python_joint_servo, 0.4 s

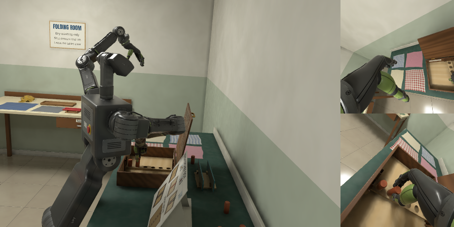R joints 83 -15 -115 92 45 -47 71, 295 245 76, -2 1 -100, 48 88 -1, 17, tips 14 30 124, 23 61 125, 5 64 125, -10 43 56, -22 42 51. L joints 8 126 28 70 121 -95 0, 346 477 635, 0 0 -100, -100 0 0, 96, tips 15 12 123, 21 -106 124, 4 -106 125, -13 -107 122, -28 -104 102. Torso joints 474. Base. Camera -382 -1327 777, 48 85 -23, 88 -48 6
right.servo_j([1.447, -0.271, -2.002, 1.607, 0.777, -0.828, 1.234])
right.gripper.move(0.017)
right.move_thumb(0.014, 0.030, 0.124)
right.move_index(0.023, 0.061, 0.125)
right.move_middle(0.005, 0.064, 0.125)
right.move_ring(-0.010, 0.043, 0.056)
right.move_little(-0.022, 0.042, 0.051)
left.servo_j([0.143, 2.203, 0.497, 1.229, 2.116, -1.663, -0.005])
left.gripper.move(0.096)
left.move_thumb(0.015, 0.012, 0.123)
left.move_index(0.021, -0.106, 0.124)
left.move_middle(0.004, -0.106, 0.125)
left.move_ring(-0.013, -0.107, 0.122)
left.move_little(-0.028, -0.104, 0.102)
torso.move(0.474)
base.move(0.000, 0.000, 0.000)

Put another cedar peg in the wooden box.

right.servo_j([1.374, -0.250, -1.970, 1.591, 0.743, -0.860, 1.178])
right.gripper.move(0.002)
right.move_thumb(0.016, 0.054, 0.115)
right.move_index(0.021, 0.047, 0.120)
right.move_middle(0.005, 0.052, 0.120)
right.move_little(-0.021, 0.041, 0.051)
left.servo_j([0.142, 2.204, 0.498, 1.227, 2.117, -1.664, -0.006])
